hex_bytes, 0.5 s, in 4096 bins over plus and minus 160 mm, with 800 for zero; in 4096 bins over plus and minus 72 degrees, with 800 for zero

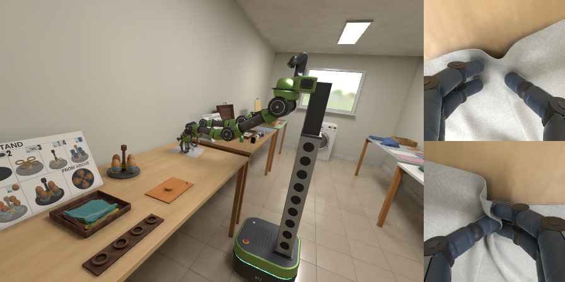R -108 546 1781, -1 100 0, 100 1 -6, 0, tips 0 -5 141, 12 7 143, -12 7 144. L -174 543 1597, 0 100 0, -69 0 72, 22, tips 0 20 146, 12 -19 147, -12 -19 147. Base. Camera 1381, 3 26 97, 99 -11 0

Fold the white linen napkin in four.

7FC7E3802800800800FEF80081F8048007ED7FE8007EF7F3800800800800800800D0B800800800800800800800800800800800800
